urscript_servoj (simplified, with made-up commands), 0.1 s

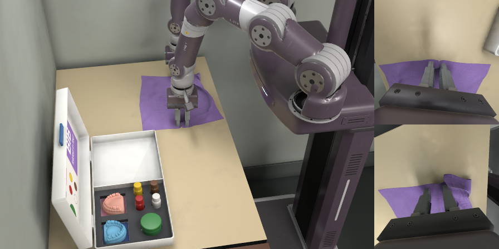R joints 31 35 51 89 -1 4 -114, 322 -350 13, 0 0 -100, -99 11 0, 31. L joints -46 66 3 94 -1 17 -50, 348 -112 13, 0 0 -100, 99 -11 0, 18. Torso joints 754. Base. Camera 530 1082 1088, -12 -73 -67, -99 16 0
right: servoj([0.5484, 0.6100, 0.8939, 1.5593, -0.0171, 0.0752, -1.9896])
right: rq_move(171)
left: servoj([-0.8080, 1.1522, 0.0587, 1.6369, -0.0097, 0.2953, -0.8646])
left: rq_move(207)
set_torso([0.754])
set_base([0.000, 0.000, 0.0000])

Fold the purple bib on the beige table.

right: servoj([0.5496, 0.5932, 0.9025, 1.5689, 0.0346, 0.0655, -2.0424])
right: rq_move(198)
left: servoj([-0.8089, 1.1435, 0.0617, 1.6453, -0.0118, 0.2925, -0.8617])
left: rq_move(231)
set_torso([0.753])
